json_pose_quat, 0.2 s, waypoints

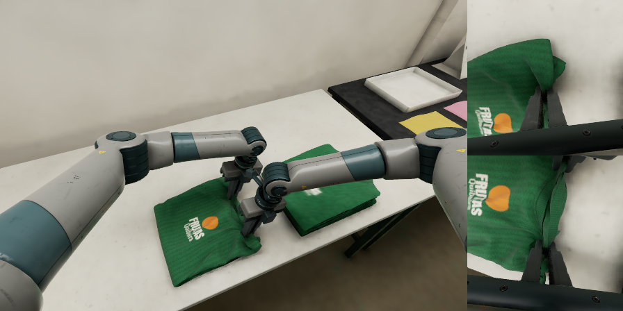R 448 -49 20, -9 24 -97, 39 -88 -26, 12. L 585 5 16, -9 22 -97, 38 -89 -24, 8. Base. Head 0 48. Camera 134 -2 738, 67 0 -75, 0 -100 0
{"right": {"position": [0.448, -0.049, 0.020], "rotation": [0.129, -0.970, -0.204, 0.021], "gripper": 0.012}, "left": {"position": [0.585, 0.005, 0.016], "rotation": [0.120, -0.973, -0.197, 0.021], "gripper": 0.008}, "base": [0.000, 0.000, 0.000], "head": [0.001, 0.838]}

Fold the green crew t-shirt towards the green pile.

{"right": {"position": [0.447, -0.048, 0.028], "rotation": [0.117, -0.973, -0.199, 0.023], "gripper": 0.007}, "left": {"position": [0.585, 0.007, 0.024], "rotation": [0.114, -0.973, -0.199, 0.023], "gripper": 0.005}}
